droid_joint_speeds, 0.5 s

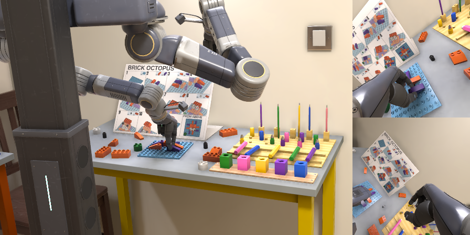R joints 83 70 -55 121 76 -94 16, 398 -320 312, 0 0 -100, 99 17 0, 9, tips 15 30 124, 15 64 126, 6 43 74, -10 40 66, -22 40 59. L joints -18 57 -94 77 22 -85 100, 382 -161 31, 0 0 -100, -100 5 0, 3, tips 15 -35 124, 16 -61 126, 6 -45 63, -10 -43 56, -22 -42 51. Torso joints 602. Base. Camera -1179 -675 600, 92 29 -27, 28 -96 -7

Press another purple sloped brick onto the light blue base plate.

[0.00, 0.00, 0.00, 0.00, 0.00, 0.00, 0.00, 0.91, 0.000, 0.000, 0.000, 0.000, 0.000, 0.000, 0.000, 0.000, 0.000, 0.000, 0.000, 0.000, 0.000, 0.000, 0.000, -0.02, -0.02, 0.01, -0.02, -0.01, -0.01, 0.03, 1.00, 0.008, -0.038, -0.022, 0.009, 0.040, -0.025, 0.000, 0.002, 0.002, 0.000, 0.002, 0.003, 0.001, 0.002, 0.002, 0.000, 0.000, 0.000, 0.000]
